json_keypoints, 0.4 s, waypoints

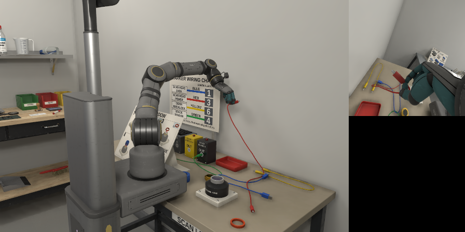R 519 -14 317, 23 -17 -96, -38 -92 7, 0, tips 15 32 90, 16 44 91, 5 37 53. Base. Camera -482 -811 531, 62 75 -21, 77 -64 0
{"arm": {"points": [491.3, 6.2, 432.0, 523.0, -4.5, 316.4, 515.5, -22.9, 317.7], "thumb": [15.1, 32.0, 90.2], "index": [16.0, 44.3, 91.3], "middle": [5.4, 37.5, 53.3]}, "base": [0.0, 0.0, 0.000]}

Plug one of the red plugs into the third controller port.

{"arm": {"points": [491.2, 7.3, 431.8, 522.8, -3.0, 316.1, 515.2, -21.5, 317.4], "thumb": [17.8, 50.4, 77.6], "index": [20.0, 27.2, 77.8], "middle": [5.4, 37.6, 53.3]}, "base": [0.1, -0.1, 0.000]}
